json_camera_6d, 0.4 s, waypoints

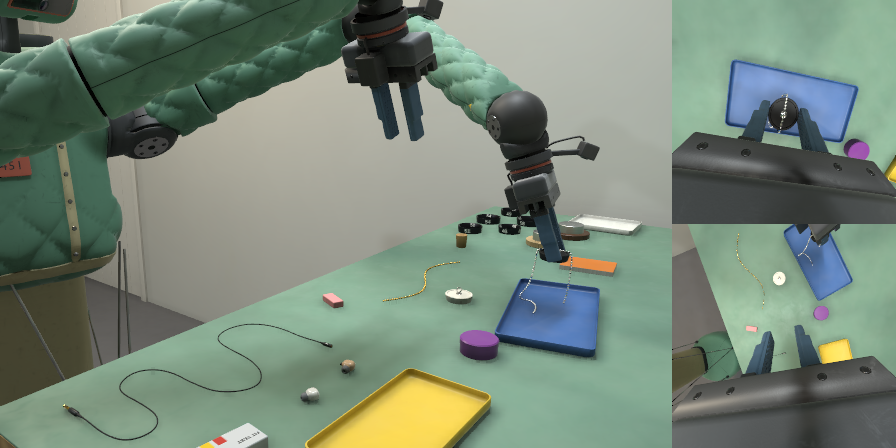R 90 -126 766, 26 84 48, 74 15 -66, 30. L 339 39 889, 31 95 7, -45 21 -87, 40. Camera 349, -1 -97 -23
{"right": {"position": [0.090, -0.126, 0.766], "rotation": [0.628, -0.521, 0.578, 0.735, 0.152, -0.661], "gripper": 0.030}, "left": {"position": [0.339, 0.039, 0.889], "rotation": [0.839, -0.232, -0.492, -0.450, 0.213, -0.867], "gripper": 0.040}}

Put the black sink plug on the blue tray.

{"right": {"position": [0.090, -0.126, 0.766], "rotation": [0.628, -0.521, 0.578, 0.735, 0.152, -0.661], "gripper": 0.030}, "left": {"position": [0.353, 0.091, 0.932], "rotation": [0.839, -0.232, -0.492, -0.450, 0.213, -0.867], "gripper": 0.038}}
